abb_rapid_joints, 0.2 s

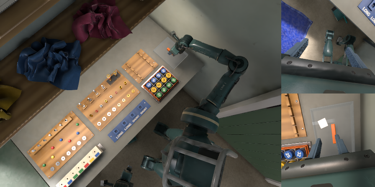R joints 50 113 -69 98 -79 53 4, 312 -631 98, 30 -10 -95, -31 -95 0, 40. L joints 113 59 -85 135 116 -99 78, 288 198 230, 0 -1 -100, 0 -100 1, 110. Torso joints 278. Base. Camera 292 -33 1239, 9 -21 -97, -93 -38 0
T_ROB_R: MoveAbsJ [49.6,112.7,-68.7,97.8,-78.6,53.5,4.4], vmax, fine, tool0;
T_ROB_R: g_MoveTo 39.7;
T_ROB_L: MoveAbsJ [113.1,59.1,-84.9,134.9,116.4,-98.6,78.4], vmax, fine, tool0;
T_ROB_L: g_MoveTo 110.0;
Set_torso [277.8];
Set_base [0.0,0.0,0.0];

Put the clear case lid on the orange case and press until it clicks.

T_ROB_R: MoveAbsJ [48.2,109.7,-65.9,91.8,-78.3,58.4,5.7], vmax, fine, tool0;
